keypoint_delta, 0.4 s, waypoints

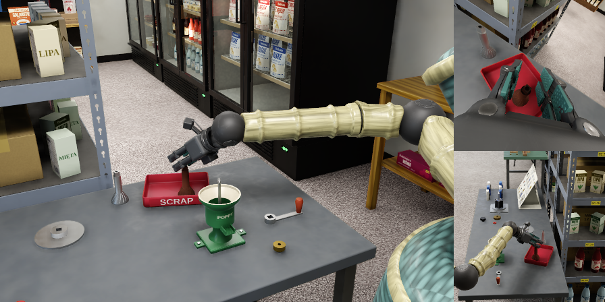R -135 544 1169, -59 60 54, 67 -1 74, 39. Camera 664, 0 41 91, 100 1 0

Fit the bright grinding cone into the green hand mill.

R433471491492497487485498493
